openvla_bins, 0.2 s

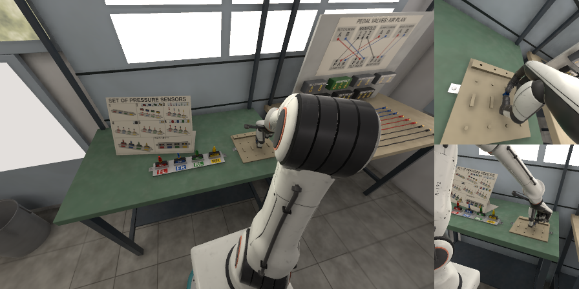R 232 -8 881, 0 71 70, 13 -70 71, 0, tips 24 51 154, 26 81 156, 9 62 91, -14 58 81, -31 58 73. Base. Camera 1492, 0 -72 -70

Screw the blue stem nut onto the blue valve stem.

114 113 108 128 128 128 0 128 128 128 128 128 128 128 129 127 127 129 128 128 129 128 128 128 128
